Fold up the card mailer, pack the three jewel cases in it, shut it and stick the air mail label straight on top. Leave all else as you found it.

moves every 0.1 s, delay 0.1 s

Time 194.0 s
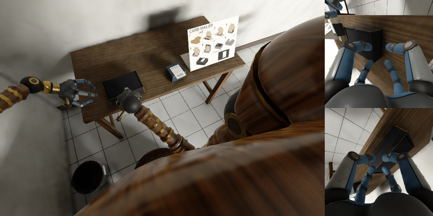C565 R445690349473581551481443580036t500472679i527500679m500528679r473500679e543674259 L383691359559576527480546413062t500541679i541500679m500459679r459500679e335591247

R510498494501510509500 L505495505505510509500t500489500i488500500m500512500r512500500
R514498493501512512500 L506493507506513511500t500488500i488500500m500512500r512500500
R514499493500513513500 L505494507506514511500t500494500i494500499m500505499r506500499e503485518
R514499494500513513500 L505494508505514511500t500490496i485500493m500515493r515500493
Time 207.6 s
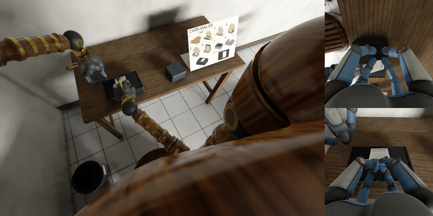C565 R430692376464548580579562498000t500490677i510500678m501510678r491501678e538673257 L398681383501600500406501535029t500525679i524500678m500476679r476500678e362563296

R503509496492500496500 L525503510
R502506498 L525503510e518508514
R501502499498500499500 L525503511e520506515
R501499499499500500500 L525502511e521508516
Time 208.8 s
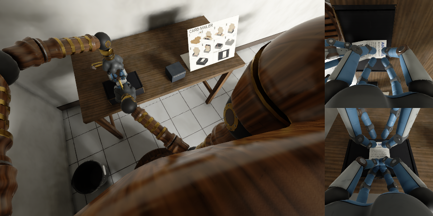C565 R431697375466557575581558492000t500490677i510500678m501510678r491501678e537674260 L423692393500600500406500535029t500525679i524500678m500476679r476500679e381574310

L501511499
L500507499
L500506499
L500504499
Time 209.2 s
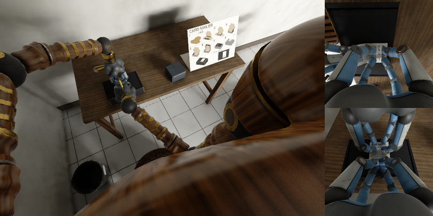C565 R431697375466557575581558492000t500490677i510500678m501510678r491501678e537674260 L422698393500600500406500535029t500525679i524500678m500476679r476500679e383577310

Rt500521485i468500476m498470478r531498477
Rt500524483i465500472m498466474r534498473
Rt500527480i462500468m498463470r537498469
Rt500523483i466500473m499468475r533498474 Lm499499501
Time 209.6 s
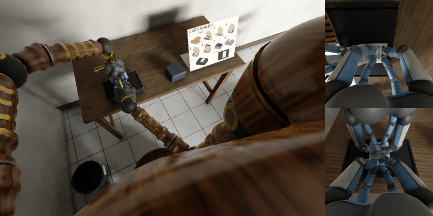C565 R431697375466557575581558492000t500490677i510500678m501510678r491500678e537674260 L422698394501600500406500535029t500524679i524500678m501476678r476500678e383578310

Rt500510494i485500490m499485491r515499491 Lr499500501
Rt500499500i501500500m500501500r499500500
Rt500499500i501500500m500501500r499500500 Lt500501501
Rt500498500i501500500m500501500r498500500 Lm499498501
Rt500498499i501500499m500501499r498500499
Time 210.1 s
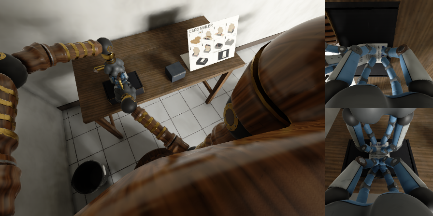C565 R431697375466557575581558492005t500488678i512500678m500513679r489501678e537674260 L422698394501600500406500535028t500524679i524500678m501476679r476500679e383578310

Ri502500499m500502499r497500499 L501503498
Rm500501499 Lm498498501
Ri501500500r498499500 Lt500502500
Rr498498501 Lr498500501
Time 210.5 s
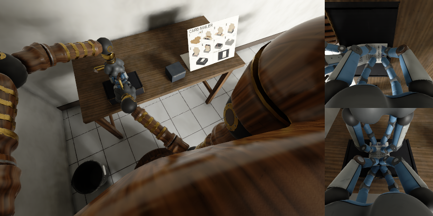C565 R431697375467557575581558492009t500486677i514500678m500515678r487502677e537674260 L422698394500600500406500535028t500524679i524500678m501476678r476500679e383578310

hold
R500498497r498498501
R501497496t500498501i502500500m500501500r496498501 Lt500501501m498497502
R502496494t500494501i505500500m500505500r491498501
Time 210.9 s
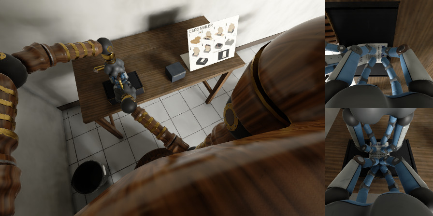C565 R431697375467557575581558492009t500486677i514500678m500515678r487501678e537674260 L422698394501600500406500535029t500525679i524500678m501476678r476500679e383578310

R503495493t500494501i505500501m500507500r490498501
R506494489i504500501m500505500r494499501 Lr498500501
R508494484t500497501i503500501m500504500r498500501 Lm499497501r497500501
R509492481t500493500i508500500m500507500r495501500
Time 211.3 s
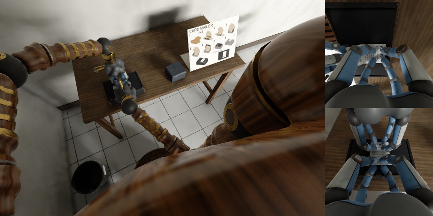C565 R432695372466557575581558492021t500480678i519500678m500521678r477499679e537673256 L423698394501600500406500535029t500524678i524500678m499475679r476499679e383578310

R511488478t500487500i513500500m500511500r490501499e506497480
R513482472t500484500i517500500m500515500r485500499e513498483 Lm500498501
R514476467t500487501i515500501m500513501r487500501e520498488 Lm501499501
R515471468r491500501e521499494 L502502494t500503502r497501502
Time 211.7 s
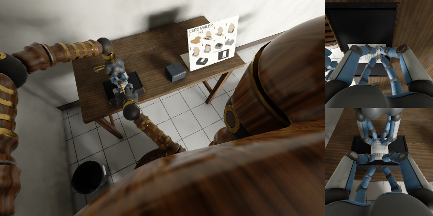C565 R437690362466557574581558492044t500468678i531500678m500531678r469500678e541671246 L422698394500600501406500535030t500524678i524500678m499474679r476499679e383578311

R514468470t500497500e517499497 L505503488
R510475479e509500499 L507503484m501499500
R504489491e502500502 L507503482m501501499
L507504483t500501500r500498500
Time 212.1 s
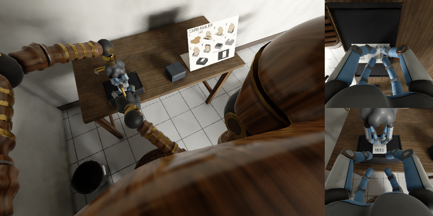C565 R443677349466557574581558492059t500460679i540500679m500539679r460500679e549670242 L424698391500600501406500535033t500526680i524500678m499474680r474502680e380576310

L507504484
L508503483r501498500
L508503482t500499500m500501500r501498500e497498498
L508503482e498497499
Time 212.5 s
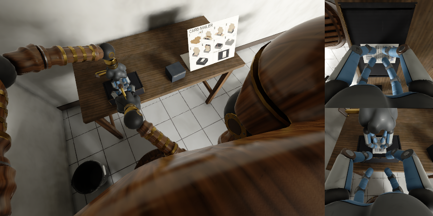C565 R443677349466557575581558492059t500460679i540500679m500539679r460500679e549671242 L427698384500600501406499535032t500526679i524500678m500474679r474501679e378575308

L508503483
L506502487r500498500
hold
L501502497
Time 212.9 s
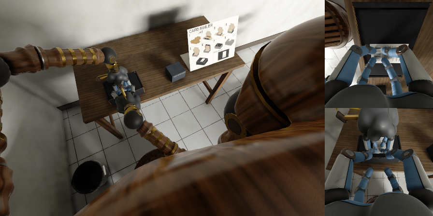C565 R443677349466557575581558492059t500460679i540500679m500539679r460500679e549671243 L429699378500600501406500535030t500525679i524500678m500475679r475500679e376572307

hold
hold
Lt500501500
Lr500500499
R500499498
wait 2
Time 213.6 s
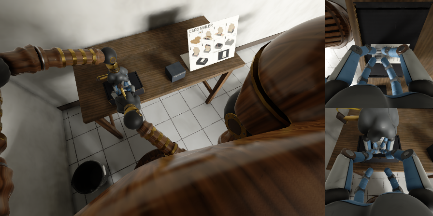C565 R443677349466557575581558492059t500460679i540500679m500539679r460500679e549671242 L430699378500600501406500535030t500525678i524500678m500475679r476499678e376572307

L500500497r500501501
L500490497
L497480498t500504501i504500501m500497500r497501501
L484474496t500509500i510500501m500491500r491500500e487484493
Re499501502 L472474492t500513500i515500501m500486500r486500500e480481486
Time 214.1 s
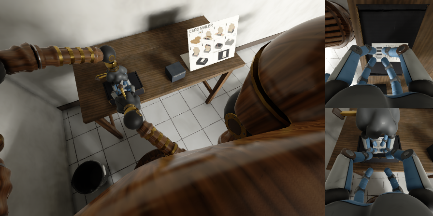C565 R443677349466557575581558492059t500460679i540500679m500539679r460500679e549671242 L429695377500600501406500535031t500526679i525500679m500475679r475500679e375570306

L463475491t500511500i512500500m500488500r487500500e474483480
L459476490m500492500r492500500e475484479
L458479489e476488479
Re499502503 L458478490e477486478
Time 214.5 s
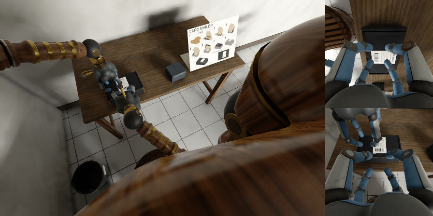C565 R443677349466557575581558492060t500460679i540500679m500539679r460500679e549671242 L414684374500600501406500535058t500539679i538500679m500462679r461500679e364561298

L458478490e479487478
L458477490e480487477
L459477490e482488478
L462480490e485492481
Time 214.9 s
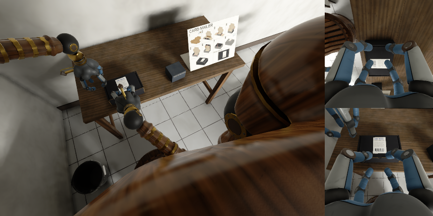C565 R443677349466557575581558492060t500460679i540500679m500539679r460500679e549671242 L394674370501600501406500535060t500540679i539500679m500460679r460500679e353553287

L477488494e492495489
L493495498e499500499
hold
hold
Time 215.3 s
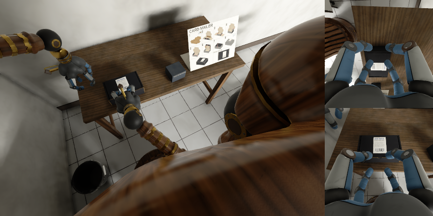C565 R443677349466557575581558492060t500460679i540500679m500539679r460500679e550671243 L384668367501600500406501535060t500540679i539500679m500460679r460500679e349550281

hold
hold
hold
hold
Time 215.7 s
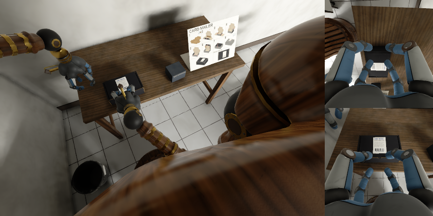C565 R443677349466557575581558492060t500460679i540500679m500539679r460500679e549671243 L383668367500600500406500535060t500540679i539500679m500460679r460500679e349550281

L502499500
hold
hold
hold
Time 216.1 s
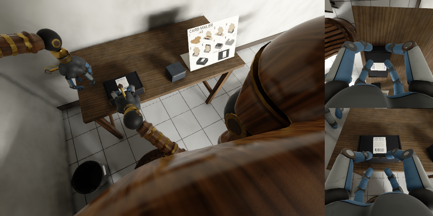C565 R443677349466557575581558492060t500460679i540500679m500539679r460500679e549671243 L384668367501600500406500535060t500540679i539500679m500460679r460500679e349550281

hold
hold
hold
hold
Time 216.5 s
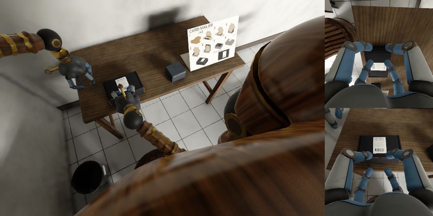C565 R443677349466557575581558492060t500460679i540500679m500539679r460500679e549671243 L384668367501600500406500535060t500540679i539500679m500460679r460500679e349550281

done
